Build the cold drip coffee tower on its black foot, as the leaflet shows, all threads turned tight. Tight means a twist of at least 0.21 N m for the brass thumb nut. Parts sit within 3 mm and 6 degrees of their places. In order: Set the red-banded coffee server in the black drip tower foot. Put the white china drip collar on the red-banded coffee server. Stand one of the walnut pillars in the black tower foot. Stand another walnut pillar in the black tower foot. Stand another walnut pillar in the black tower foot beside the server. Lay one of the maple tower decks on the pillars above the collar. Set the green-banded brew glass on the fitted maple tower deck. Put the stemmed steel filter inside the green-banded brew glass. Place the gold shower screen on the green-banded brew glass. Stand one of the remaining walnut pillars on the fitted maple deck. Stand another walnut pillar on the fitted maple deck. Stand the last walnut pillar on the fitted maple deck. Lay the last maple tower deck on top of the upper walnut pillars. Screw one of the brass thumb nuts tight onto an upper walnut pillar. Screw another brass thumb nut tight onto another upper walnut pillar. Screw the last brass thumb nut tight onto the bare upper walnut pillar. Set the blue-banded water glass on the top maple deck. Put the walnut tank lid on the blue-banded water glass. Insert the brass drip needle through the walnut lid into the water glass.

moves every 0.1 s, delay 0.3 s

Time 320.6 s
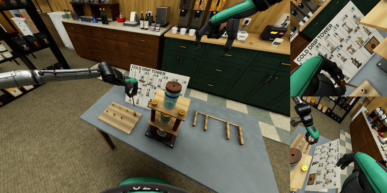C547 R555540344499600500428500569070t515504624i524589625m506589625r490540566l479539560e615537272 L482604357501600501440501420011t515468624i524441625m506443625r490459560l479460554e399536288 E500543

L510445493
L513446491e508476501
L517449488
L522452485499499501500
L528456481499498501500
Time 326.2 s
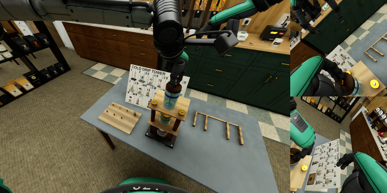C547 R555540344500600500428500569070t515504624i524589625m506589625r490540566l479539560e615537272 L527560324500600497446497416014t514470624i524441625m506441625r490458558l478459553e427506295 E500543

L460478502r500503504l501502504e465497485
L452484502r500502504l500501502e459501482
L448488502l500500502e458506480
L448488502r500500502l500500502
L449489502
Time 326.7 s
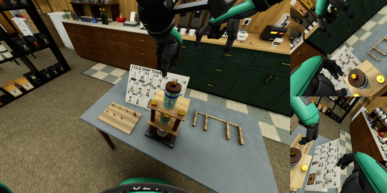C547 R555540344499600500428500569070t515504624i524589625m506589625r490540566l479539560e615537272 L516547325500600497446498416029t515475624i524431625m506431625r490460562l479461555e417503291 E500543

L451489503r500499502l500500502
L459491502
L469493502e482505483
L483496501
L495498500
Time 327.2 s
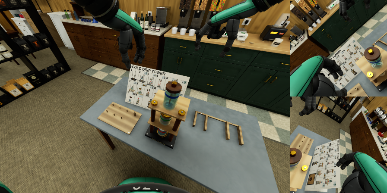C547 R555540344499600500428500569070t515504624i524589625m506589625r490540566l479539560e615537272 L489541327500600497446498416030t515476624i524431625m506431625r490461565l478461558e396509279 E500543

hold
hold
hold
hold
hold
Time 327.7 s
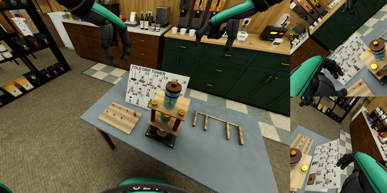C547 R555540344500600500428500569070t515504624i524589625m506589625r490540566l479539560e615537272 L480539327500600497446498416030t515476624i524431625m506431625r490460566l478461559e390511274 E500543

hold
hold
hold
hold
hold
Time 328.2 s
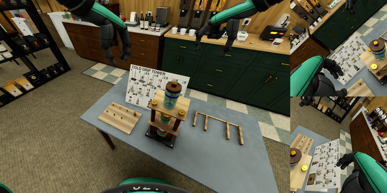C547 R555540344500600500428500569070t515504624i524589625m506589625r490540566l479539560e616537272 L480539327500600497446497416030t515476624i524431625m506431625r490460566l478461559e391511274 E500543

hold
hold
hold
hold
hold
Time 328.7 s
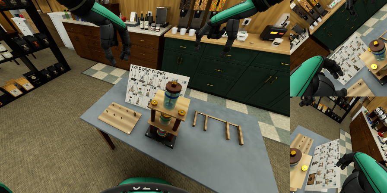C547 R555540344500600500428500569070t515504624i524589625m506589625r490540566l479539560e615537272 L480539327500600497446497416030t515476624i524431625m506431625r490460566l478461559e391511274 E500543

done
